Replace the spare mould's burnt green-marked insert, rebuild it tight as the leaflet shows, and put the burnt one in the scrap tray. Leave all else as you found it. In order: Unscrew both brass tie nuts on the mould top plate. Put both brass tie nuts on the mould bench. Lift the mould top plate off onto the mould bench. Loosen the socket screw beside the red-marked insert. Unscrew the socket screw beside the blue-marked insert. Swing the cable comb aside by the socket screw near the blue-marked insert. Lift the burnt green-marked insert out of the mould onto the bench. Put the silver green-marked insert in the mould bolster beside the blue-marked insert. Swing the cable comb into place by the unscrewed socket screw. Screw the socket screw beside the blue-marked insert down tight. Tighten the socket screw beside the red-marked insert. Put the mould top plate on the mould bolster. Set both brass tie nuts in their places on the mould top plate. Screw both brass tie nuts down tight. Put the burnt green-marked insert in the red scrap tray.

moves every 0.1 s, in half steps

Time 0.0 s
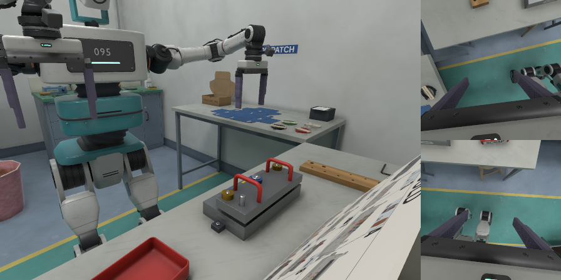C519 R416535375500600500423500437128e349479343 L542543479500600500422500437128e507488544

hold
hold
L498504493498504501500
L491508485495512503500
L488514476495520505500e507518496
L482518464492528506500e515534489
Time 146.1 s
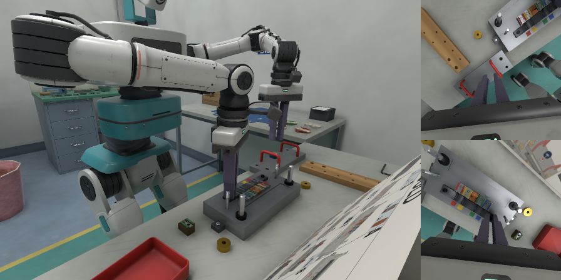C519 R514577366500600500454500411009e447499333 L556561426500600500404500472018e551478500

R500500498500610502500
R500500498500612500500
R500500498500612500500e502494500
R500500498500610500500
R500500498498610500500
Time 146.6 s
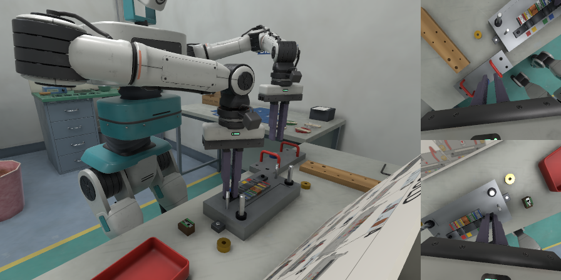C519 R514577366500600501400500495009e447499333 L556561426500600500404500472018e551478500

R500500498498610500500
R500500498500610500500
R500500498500612500500
R500500498500610500500
R500500498500610500500
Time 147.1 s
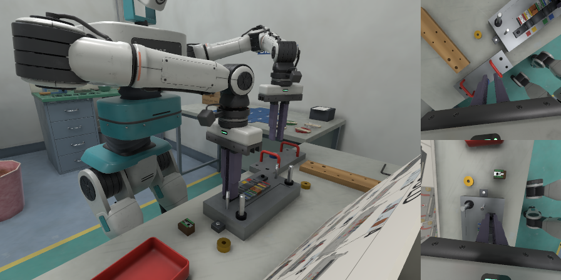C519 R514577366500600500445500584009e447500333 L556561426500600500404500472018e551478500

R500500498500610500500e502494500
R500500498500610500500
R500500498500608500500
R500500498500608500500
R500500498500610500500
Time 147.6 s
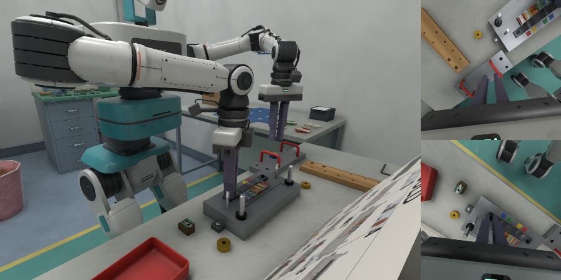C519 R514577366500600500544500590009e447500333 L556561426500600500404500472018e551478500

R500500498500610502500
R500500498500610502500
R500500498500610500500
R500500498500610500500e500498500
R500500498500608500500
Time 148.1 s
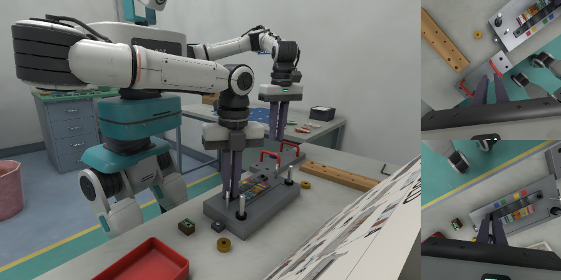C519 R514577367500600501600500507009e447500333 L556561426500600500404500472018e551478500

R500500498500608500500
R500502498500610502500
R500502498500602502510
R500500498500566500509
R500500498500520500500
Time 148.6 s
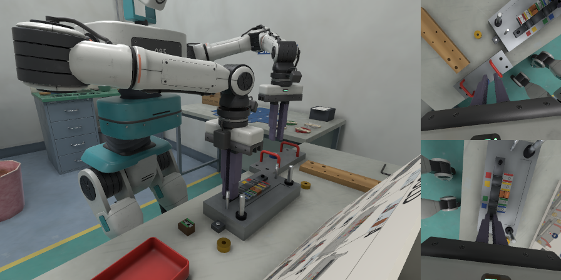C519 R514577367500600500568500427009e447501333 L556561426500600500404500472018e551478500

R500500498498464500500e502490500
R500500500500418500500
R500500502500400500500
R500500500500396500500
R500500500500396500500
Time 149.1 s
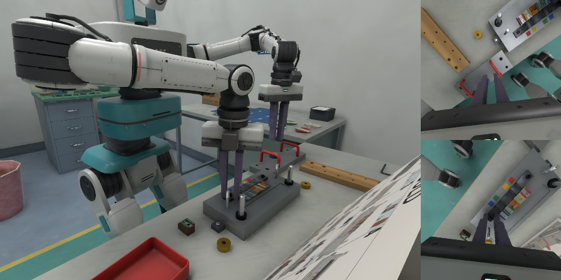C519 R514577366500600500599500486018e447500333 L556561426500600500404500473018e551478500

R500500502500398500500
R500500502500398500500
R500500500500396500500
R500500500500396498500
R500500500500396498500e502492500
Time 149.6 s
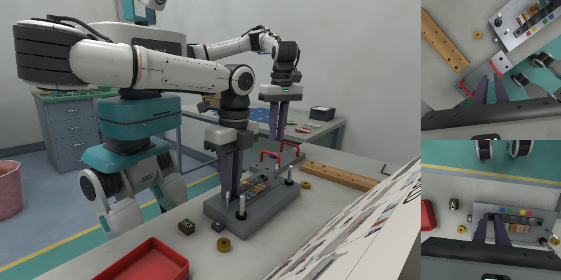C519 R514577366500600500567500575018e447500333 L556561426500600500404500472018e551478500

R500500500500396500500
R502500500500398500500
R500502500500398500500
R500500500500396500500
R500500500500396500500
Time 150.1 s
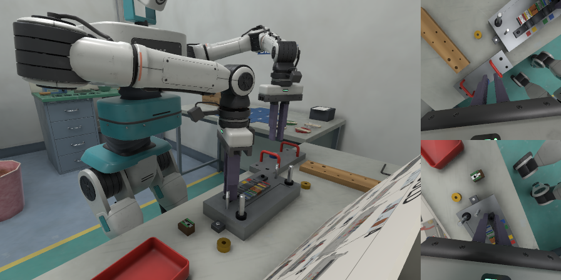C519 R514577366500600500475500597018e447500333 L556561426500600500404500472018e551478500

R500500500500398500500
R500500500500398498500
R500500500500396498500
R500500500500396500500e500496500
R500500500500398500500
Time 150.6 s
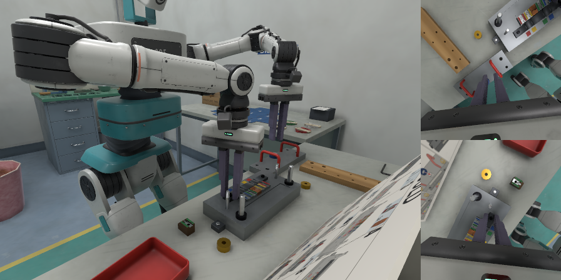C519 R514577366500600500405500533018e447500333 L556561426500600500404500472018e551478500

R500500500500398500500
R500500500500396500500
R500500500500396500500
R500500500500396500500
R500500500498398500500e502492500
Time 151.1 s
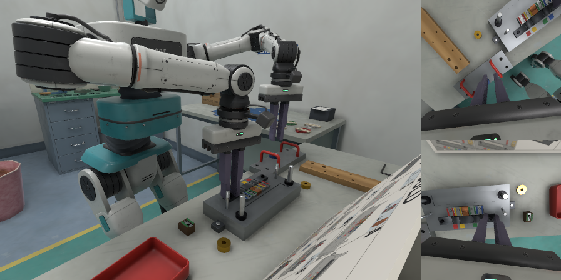C519 R514577366500600500415500448018e447500333 L556561426500600500404500472018e551478500

R500500500498404500482
R500500500500436500500
R500500500500474500500
R500500500500494500500
hold
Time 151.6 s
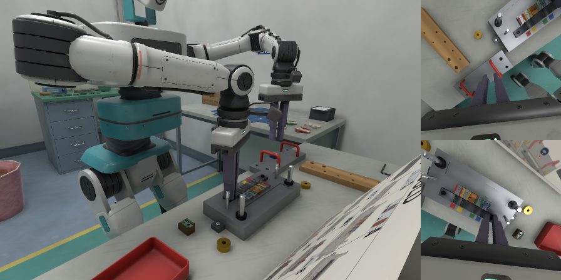C519 R514577366500600500458500409009e447499333 L556561426500600500404500473018e551478500

hold
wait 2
R500500498500544500500
R500500498500588500500
R500500500500604500500
R500500500500604500500
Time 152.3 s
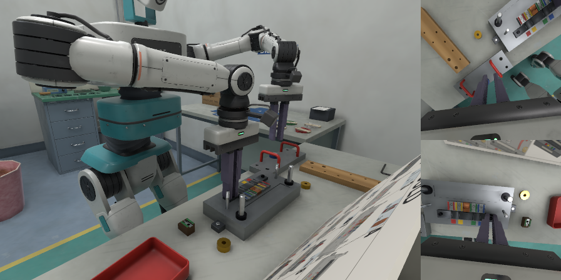C519 R514577366500600500418500443009e447500333 L556561426500600500404500472018e551478500

R500500500500604500500
R500500500500604500500e500498500
R500500500500604500500
R500500500500604500500
R500500500500604500500
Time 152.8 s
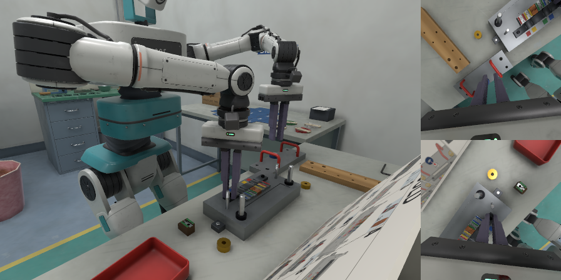C519 R514577366500600500407500537009e447500333 L556561426500600500404500472018e551478500

R500500500500604500500e502494500
R502500499500604500500
R502500499500604500500
R502500499500604500500
R502500499500604500500
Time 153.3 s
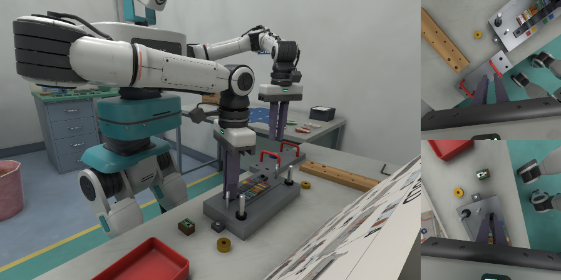C519 R513577366500600500480500598009e447499333 L556561426500600500404500473018e551478500

R502500499500604500500
R502500499500604500500
R502500499498604500500
R500500498498606500500
R500500498500606500500e500498500
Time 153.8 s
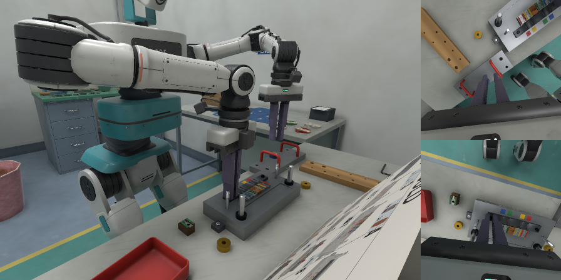C519 R514577366500600500571500571009e447500333 L556561426500600500404500472018e551478500

R500500500500604500500
R500500500500604500500
R500500502500598500500
R500500502500562500500
R500500502500522500500
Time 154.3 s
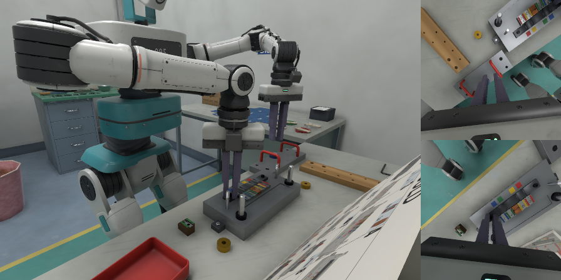C519 R514577366500600500600500494009e447500333 L556561426500600500404500472018e551478500

hold
hold
R502500500500538500500
R502500500500570500500e500496500
R502500500500552498500
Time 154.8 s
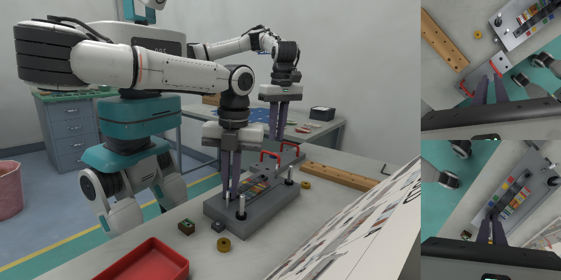C519 R513577366500600500594500466009e447500333 L556561426500600500404500472018e551478500

R502500500500520498500
hold
hold
R500500500500502500510
R500500500500506500500
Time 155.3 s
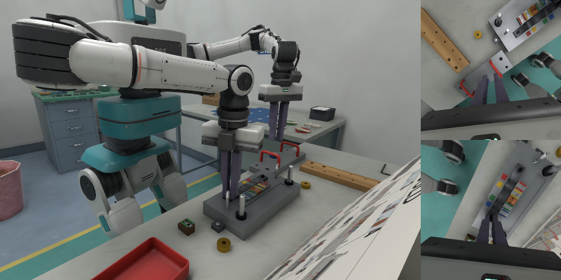C519 R514577366500600500591500458008e447500333 L556561426500600500404500472018e551478500

hold
hold
hold
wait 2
R500492500
R500482500500494500540
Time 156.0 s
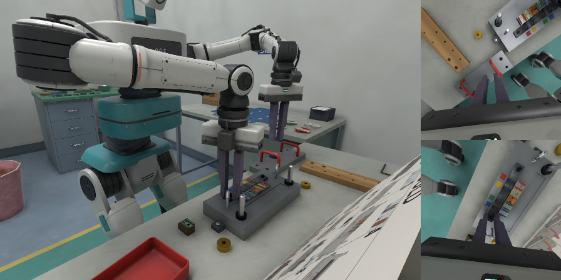C519 R514577366500600500590500456018e447500333 L556561426500600500404500472018e551478500

R498476501500470500540
R495474505500442500540
R489472512500420500540
R481472516500406500540
R479474519500402500540
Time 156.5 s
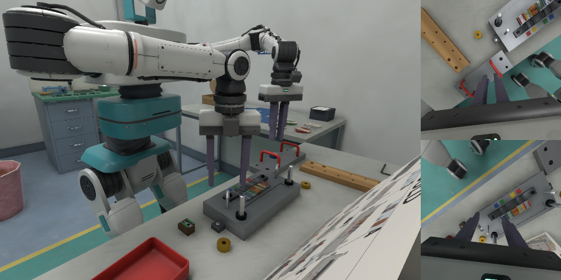C519 R512570368500600500600500503063e445497332 L556561426500600500404500472018e551478500

R478474521500400500525 L499500496500498500500
R478476521500400500500 L489506477500490500500
R476476521500402500500e494482499 L478512455500482500500
R476476521500402502500 L469518436500474500500
R478476521500402502500 L464520425500470500500e491502421
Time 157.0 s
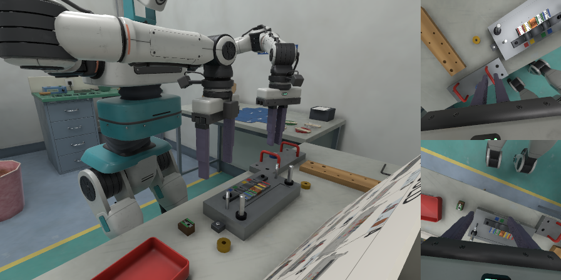C519 R505563375500600500548500588096e444493331 L552564418500600500408500460018e551479491

R478476521500400500500 L463520420500468500500e486500418
R476476521502400500500 L463520420500468500500e482506419
R476478521502402500500 L462522422498468500500
R478478521500404500500 L466522425498470500500
R481480518500416500500 L474528442498478500500
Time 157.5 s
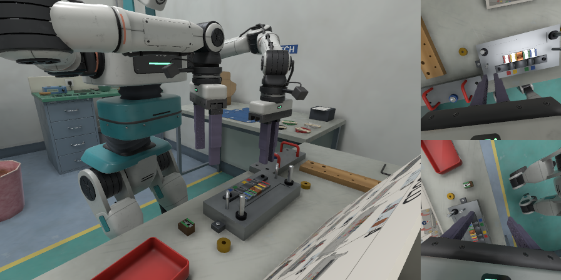C519 R499556381500600500457500590096e442491331 L541570396500600501424501435018e545482468

R486484515500434500500 L481532462498486500500
R492490508500464500500 L492528482
R497496503500488502500 L500520494
R500500500 L500516500
L500512500500500500482
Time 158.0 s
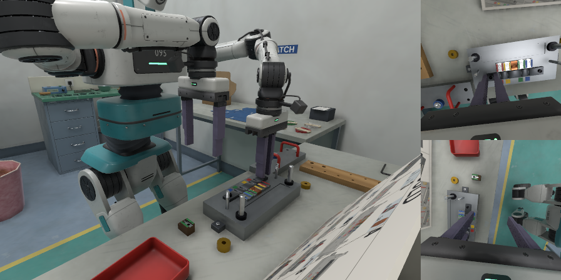C519 R497554383500600500431500572096e442490331 L539576391500600500429500430018e543486462

L502506500
hold
hold
hold
hold
hold
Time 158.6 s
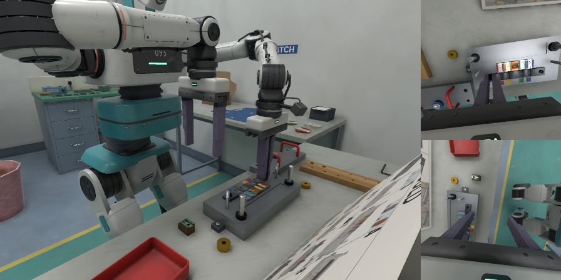C519 R497554382500600500431500572096e442491331 L539577391500600500429500430009e544487462

L500500500500546500500e500500500
L500500500500592500500
L500500500500606500500e503510503
L500500500500608500500
L500500500500610500500e502508500
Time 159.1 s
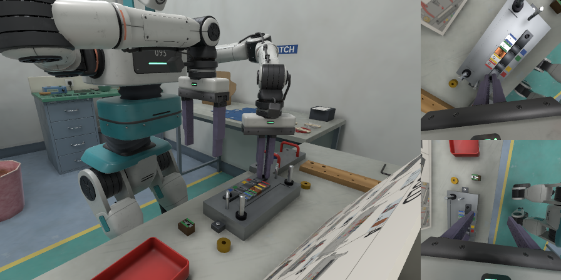C519 R497554383500600500431500572096e442491331 L539577391500600500400500508009e544489463

L500500500500608500500
L500500500500608500500
L500500500500608500500e502508500
L502500500500608500500
L502500500500610500500
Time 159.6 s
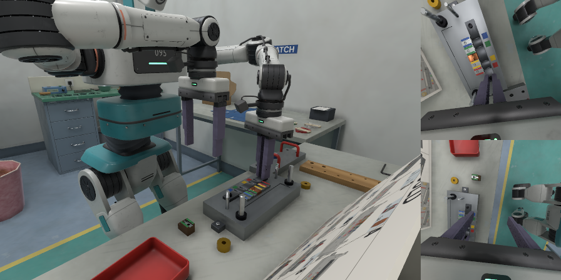C519 R497554382500600500431500572096e442490331 L539577391500600500447500585009e545491463

L502500500500610500500e501506502
L500500500500610500500
L498500500500610500500e500502500
L498500500500610500500
L500500500500610500500
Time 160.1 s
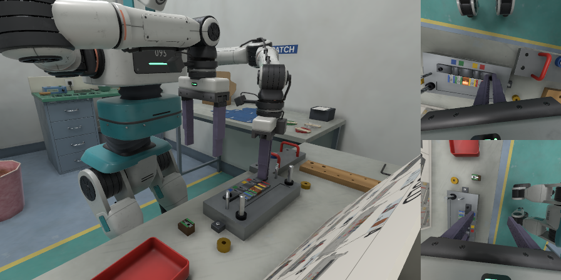C519 R497554382500600500431500572096e442491331 L539577391500600500555500584009e545493464

L500500500500604500510e501506502
L500500500500566500509
L500500500500528500500
hold
hold
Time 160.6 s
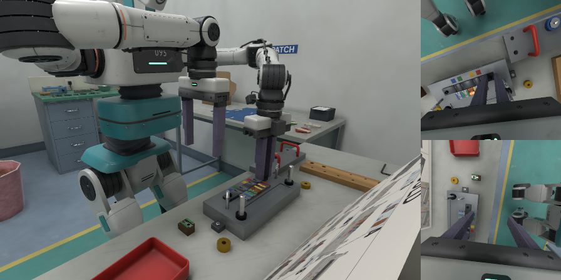C519 R497554383500600500431500572096e442490331 L539577391500600500584500555018e545494464

hold
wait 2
L500492500
L500480502500498500540
L501456504500484500540
L504436507500466500540
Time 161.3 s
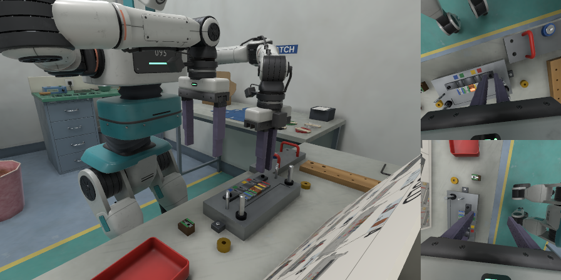C519 R497554382500600500431500572096e442490331 L539572391500600500581500559018e546492465

L515422520500454500540e506454526
L525420538500448500540e509448544
L539436556500446500540e514460557
R505500503 L550462571500444500539e519478571
R528508520 L556490580501444502500e519492577
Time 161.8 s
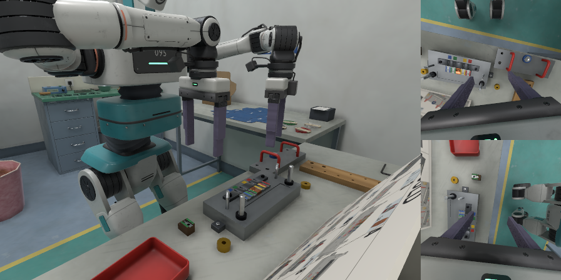C519 R497554383500600500431500572096e443490331 L547555403500600500543500590096e549481478

R552516538 L557508583501446502500e516500576
R571520551 L557520583502446500500e511504577
R582522558 L557524583500446500500
R584524561500500498500 L558524581500446500500
R585524561 L556524580502446500500
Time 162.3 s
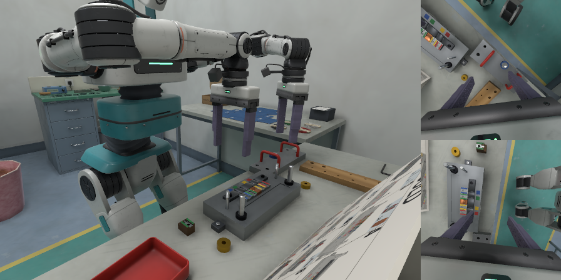C519 R516559396499600500431499572096e462493344 L564559426500600499492501600096e552483500

R585524561 L555524582502446499500e497506561
R585524561 L555526582500446498500
R587524562 L556524580500446500500
R584526559 L554526578502448500500
R565530546 L542530560502456500500
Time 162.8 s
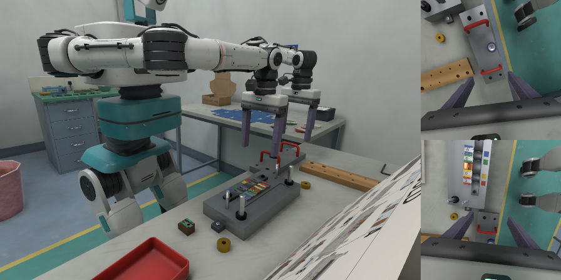C519 R541567414499600500431499572096e479497369 L580567450500600500440500580096e551487517

R544532530 L527530538500466500500
R521520514 L512518518500482498500
R508506502 L503506505
R502500499
hold
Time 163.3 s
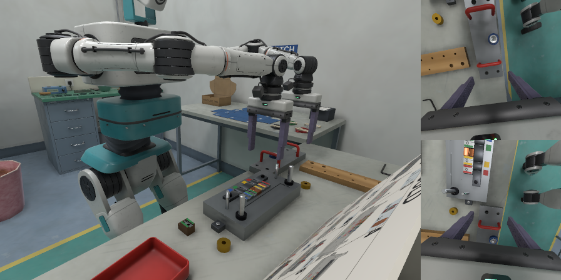C519 R545571417500600500431500572096e482500377 L583570453500600500431500572096e551489520

R500502500 L500504498
R500516500 L500518498e501500494
R500532500 L500532500e501502496
R500542500 L500540500
R500546500 L500546502500498500500
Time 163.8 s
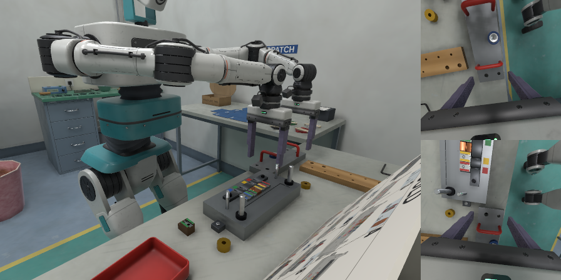C519 R545578417500600500431500572096e482503377 L583578453500600500431500573096e551490518

R502544500 L500544500
R500540500 L500540500
R500532500 L500532500
R500524500500498500460 L500522500500500500460
R500514500500498500460 L500514500500500500460
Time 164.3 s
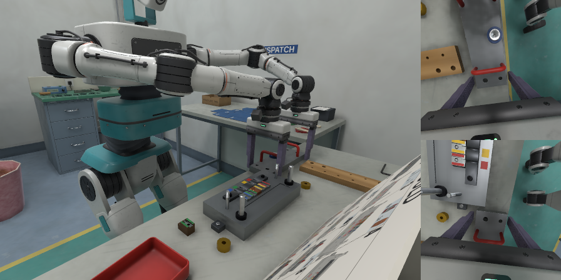C519 R546587417500600500430500572096e482508378 L583587453500600500431500572096e552495517

R500508500500500500460 L500508500500500500460
hold
R500502500500500500460 L500502500500500500460
R500500500500500500490 L500502500500500500490
R500500500500500500490 L500502500500500500490
R500500500500500500490 L500502500500500500490
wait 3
R500492500 L500494500
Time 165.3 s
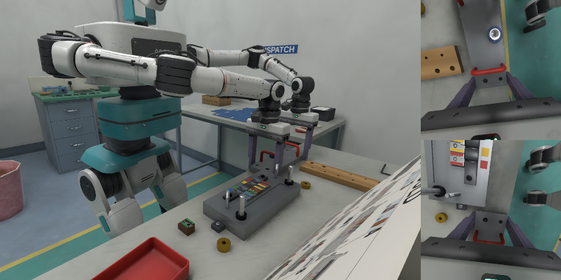C519 R545588417500600500431500572082e482509378 L583587453500600500431500572081e552495517

R500484500 L500484500
R500468498 L499468498
R497448495 L497450495
R495428486 L496428484
R490412475 L488412474e501466490
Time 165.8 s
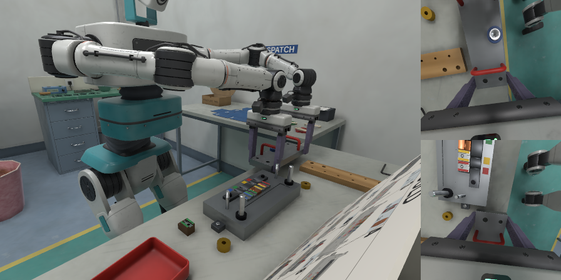C519 R545579415499600500430499572082e482505376 L582579451499600500431499572081e552493518

R485414463 L483416463e501462480
R477426453 L477428453e504472468
R472442447 L473444445e503476464
R474448442 L472450441e505480456
R470458439 L468458438e504484452
